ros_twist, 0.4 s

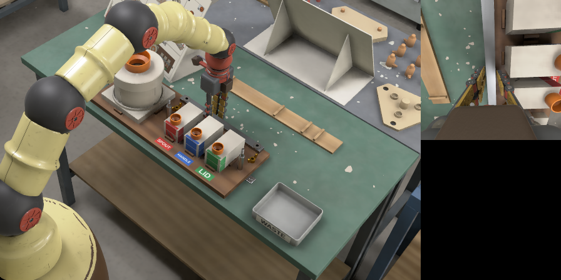R 726 145 23, 0 0 -100, -99 -15 0, 29. Camera -153 -745 1316, 46 47 -75, 76 -65 6

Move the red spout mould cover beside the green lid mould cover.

twist: {linear: {x: -0.002, y: 0.000, z: 0.144}, angular: {x: 0.00, y: 0.00, z: 0.00}}
gripper: {position: 0.029}
